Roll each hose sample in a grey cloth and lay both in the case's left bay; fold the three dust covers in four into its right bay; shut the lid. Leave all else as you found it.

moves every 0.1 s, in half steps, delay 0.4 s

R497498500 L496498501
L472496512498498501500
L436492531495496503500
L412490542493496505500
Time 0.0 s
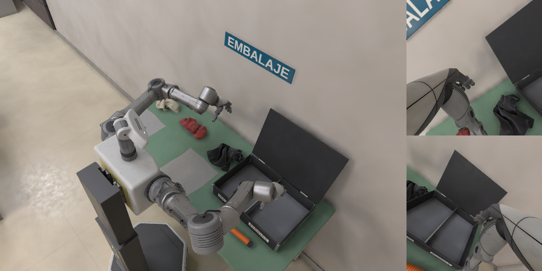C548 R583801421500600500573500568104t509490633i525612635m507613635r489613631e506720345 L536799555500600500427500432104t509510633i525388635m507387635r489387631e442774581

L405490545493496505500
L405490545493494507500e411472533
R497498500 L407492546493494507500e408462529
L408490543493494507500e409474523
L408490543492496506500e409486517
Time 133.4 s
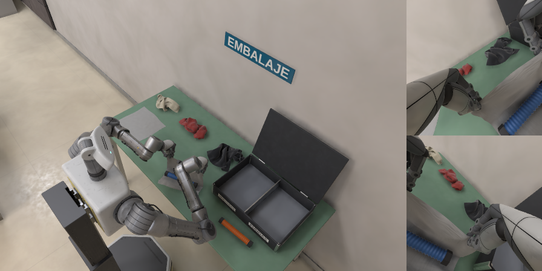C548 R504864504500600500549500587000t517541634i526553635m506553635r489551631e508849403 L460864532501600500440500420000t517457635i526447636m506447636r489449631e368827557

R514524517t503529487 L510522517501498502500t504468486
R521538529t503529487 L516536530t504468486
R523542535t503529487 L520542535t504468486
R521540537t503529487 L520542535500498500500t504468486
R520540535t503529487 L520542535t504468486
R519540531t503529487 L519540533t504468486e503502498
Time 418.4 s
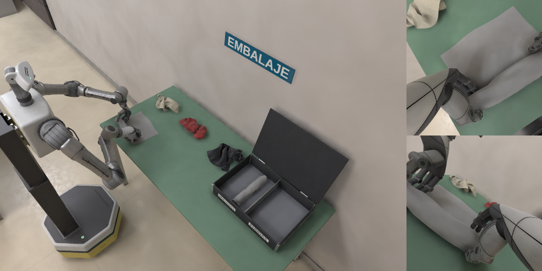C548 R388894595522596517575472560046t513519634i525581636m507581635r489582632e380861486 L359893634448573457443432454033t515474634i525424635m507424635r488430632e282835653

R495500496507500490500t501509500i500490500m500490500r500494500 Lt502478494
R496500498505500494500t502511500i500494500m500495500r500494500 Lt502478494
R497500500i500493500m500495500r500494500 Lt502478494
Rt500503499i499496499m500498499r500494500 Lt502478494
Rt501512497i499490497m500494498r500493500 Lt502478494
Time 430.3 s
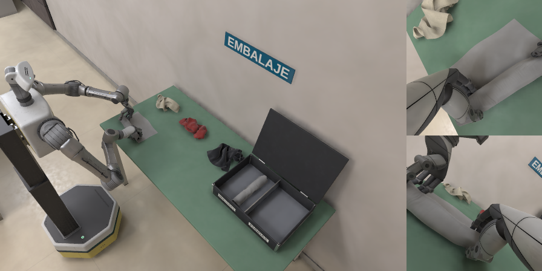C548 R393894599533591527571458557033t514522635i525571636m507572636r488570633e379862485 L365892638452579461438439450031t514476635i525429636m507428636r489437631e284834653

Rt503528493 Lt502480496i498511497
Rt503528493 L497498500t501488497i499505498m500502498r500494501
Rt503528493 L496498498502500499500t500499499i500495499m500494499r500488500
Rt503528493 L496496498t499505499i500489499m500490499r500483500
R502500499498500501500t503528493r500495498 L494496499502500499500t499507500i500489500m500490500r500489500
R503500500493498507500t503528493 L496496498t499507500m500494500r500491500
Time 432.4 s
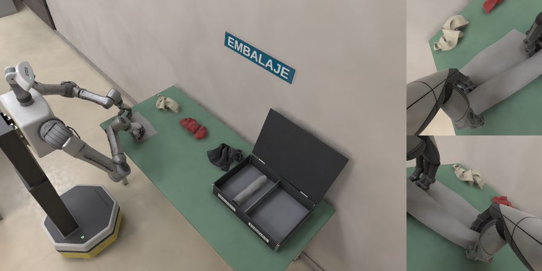C548 R395894601499600500578501563033t514522635i524570636m506571635r488568631e388855498 L365892638473594479427466441055t513485634i525414636m507413636r488413632e272839654

R505496504489500515500t503528493 L496500498511500485500
R503496505488500514500t503528493 L496500498511500485500
R504496502486500515500t503528493e515482528 L496500498512500486500
R504498502487500516500t503528493 L498502497511500487500
R505498504487500516500t503528493 L499502498510500486500
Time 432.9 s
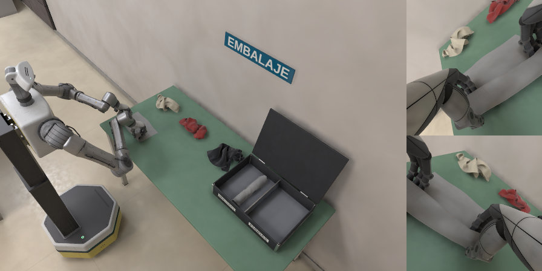C548 R396893601484598487576521562033t514522635i524571636m506571635r488568631e391852505 L365893638486598489423482438055t513485634i525414636m507413636r488413632e266842653

R505496504489500515500t503528493 L497502500511500485500
R504496502489500515500t503528493 L497500500511500485500e484508494
R504498502489500515500t503528493 L498500497512500486500
R505500504486500515500t503528493 L498502497512500486500
R504500502486500515500t503528493 L498502497510500486500
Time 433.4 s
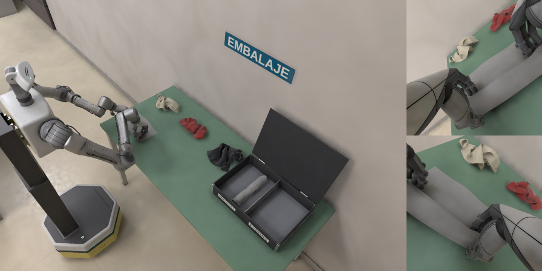C548 R397893602469592475571540558033t514522635i524571636m506571635r488568631e394849512 L366893639500600500422499437055t513485634i525414636m507413636r488413632e260846651

R502498503489500515500t503528493 L497502500510500486500
R502498503490500514500t503528493 L497502500511500487500
Rt503528493 L498500497
R500498497498500501500t503528493
Rt503528493
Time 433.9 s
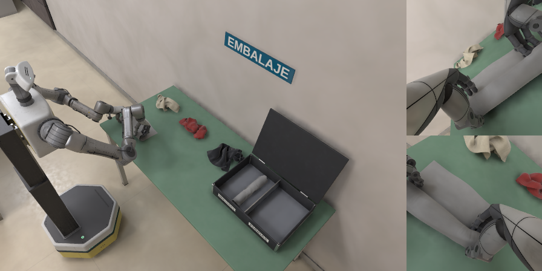C548 R398893603456582464564557552033t514522635i524571636m506571635r488568631e395845520 L366894639513599510423516438055t513485634i525414636m507413636r488413632e256849648

R499498498t503528493
Rt503528493
Rt503528493 Lt500498500i500501500m500501500r500501500
Rt503528493 L499498498504500495500t501495500i500505500m500505500r500504500
Rt503528493 L499500498506500491500t501494500r500505500
Rt503528493 L499500496507500490500i500505500m500505500r500505500
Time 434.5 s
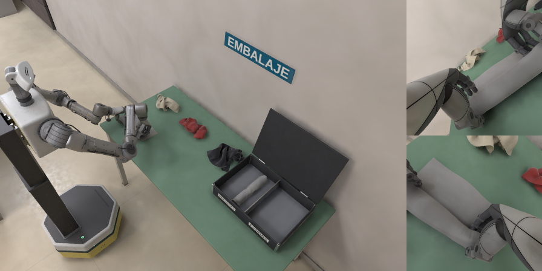C548 R398893603452579461561561550033t514522635i524571636m506571635r488568631e395844521 L366894639517598514424522439055t513485634i525414636m507413636r488413632e254850647

Rt503528493 L498500497509500489500t500497500m500501500r500506500
Rt503528493 L498500497509500489500t500501500m500501500r500503500
Rt503528493 L498500497509500489500t500498500i500504500m500504500r500503500e491506494
Rt503528493 L498500497509500489500t501494500i500507500m500507500r500505500
Rt503528493 L497500500509500489500t502490500i500510500m500510500r500508500
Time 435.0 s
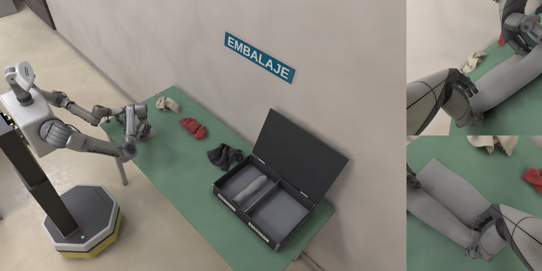C548 R398893603452579461561561550033t514522635i524571636m506571635r488568631e395844521 L366894639524595520426531440044t514480634i525420636m507419636r488419632e252852645

Rt503528493 L496500498506500491500t502489500i500506500m500511500r500506500
Rt503528493 Lt502490500i500507500m500506500r500506500
Rt503528493 L499500498t500497499i499505499m500503499r500505500
Rt503528493 Lt501487497i499511497m500507497r500508500
Rt503528493 Lt502478494i498516495m500510496r500507500
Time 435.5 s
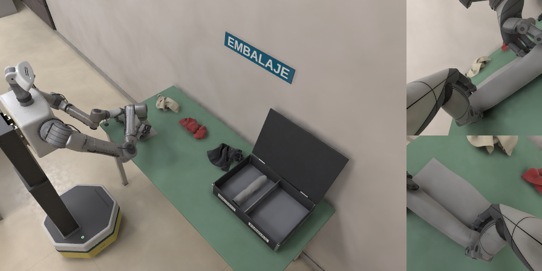C548 R398893603452579461561561550033t514522635i524571636m506571635r488568631e395844521 L366894639533590527430543443034t514476635i525426636m507426636r489427632e249854643

Rt503528493 Lt503472493i498518495m499511497
R499498498t503528493 Lt503473493
Rt503528493 Lt503473493
Rt503528493 Lt503473493
Rt503528493 Lt503473493
